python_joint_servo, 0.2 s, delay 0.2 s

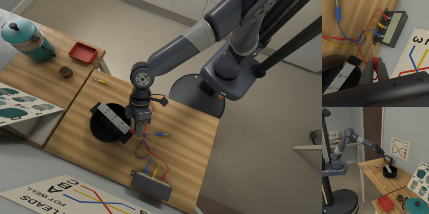R joints 20 41 70 46 51 -18, 675 -95 192, 57 39 -73, 26 76 60, 13. Torso joints 498. Base. Camera 696 -11 751, -27 -14 -95, -67 74 7
arm.servo_j([0.356, 0.723, 1.221, 0.809, 0.882, -0.318])
arm.gripper.move(0.013)
torso.move(0.498)
base.move(0.000, 0.000, 0.000)

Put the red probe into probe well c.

arm.servo_j([0.461, 0.727, 1.163, 0.788, 0.801, -0.821])
arm.gripper.move(0.000)
